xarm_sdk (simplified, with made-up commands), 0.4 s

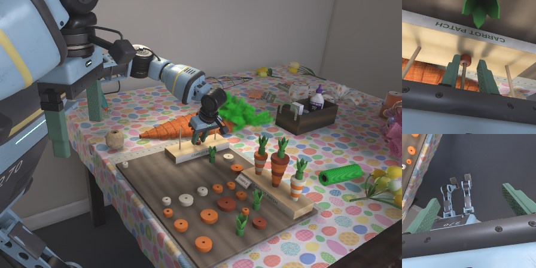R 378 -209 455, 0 0 -100, 0 -100 0, 110. L 485 509 69, -25 27 -93, -75 -66 1, 31. Base. Camera 610 -663 704, -9 88 -46, 99 12 5
right.set_servo_cartesian([377.9, -209.1, 454.6, -180.0, 0.2, 0.1])
right.set_gripper_position(850)
left.set_servo_cartesian([485.0, 508.7, 69.3, 179.5, 21.8, -48.6])
left.set_gripper_position(236)
base.move(0.0, 0.0, 0.0)

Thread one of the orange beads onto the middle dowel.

right.set_servo_cartesian([377.8, -209.6, 454.5, -179.9, 0.2, 0.1])
left.set_servo_cartesian([478.3, 427.1, 88.9, 179.5, 21.8, -48.6])
left.set_gripper_position(313)
base.move(0.0, -0.1, 0.0)
